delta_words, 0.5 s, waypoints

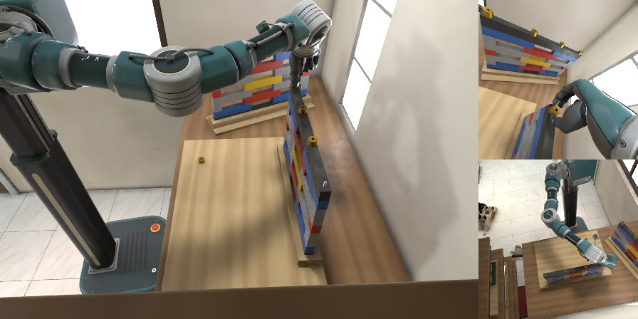R 149 443 774, -1 100 -1, 21 1 98, 21, tips 15 29 124, 24 64 125, 6 65 125, -10 40 65, -21 38 59. Base. Camera 743, -1 70 72, 100 2 0

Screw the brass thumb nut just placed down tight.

R left 1 down 1 cw 10 close 21t501512497i499492498m500494498r500500498l501501498 B500500500
